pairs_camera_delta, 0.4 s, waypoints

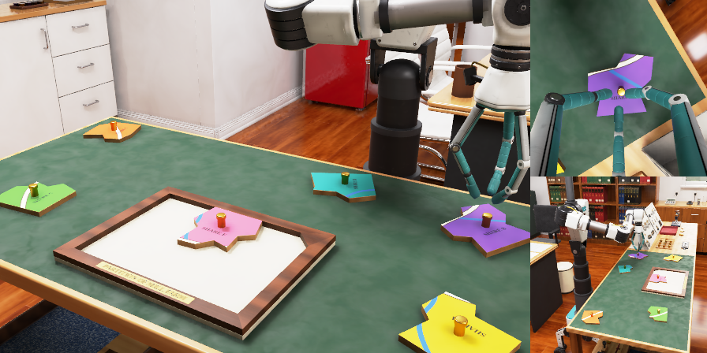R 357 25 905, 0 91 41, 99 6 -14, 23, tips 0 -18 199, 15 9 199, -15 9 199. Base. Camera 471, 0 -91 -41

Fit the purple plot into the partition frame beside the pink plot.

position x=+6 y=+44 z=+19 rotation rx=-0.1 ry=+0.0 rz=+0.0 grip=+1 thumb thumb_x=+0 thumb_y=+1 thumb_z=+0 index index_x=+0 index_y=+0 index_z=+0 middle middle_x=+0 middle_y=+0 middle_z=+0 | base forward=+0 left=+0 turn_left=+0.0
